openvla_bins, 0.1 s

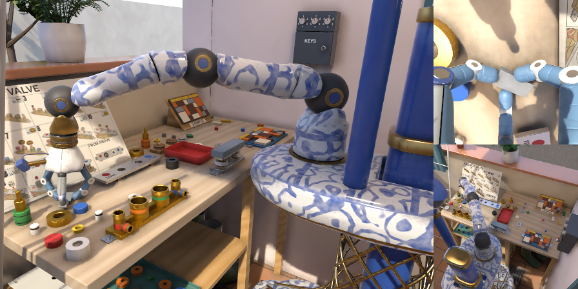R -374 141 818, -11 94 32, -23 -33 91, 24, tips 0 -19 133, 17 10 134, -19 11 133. Base. Camera 1193, 3 -95 -32

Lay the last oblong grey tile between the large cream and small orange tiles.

128 128 128 128 128 128 15 128 126 127 129 129 127 126 129 127 128 128 128
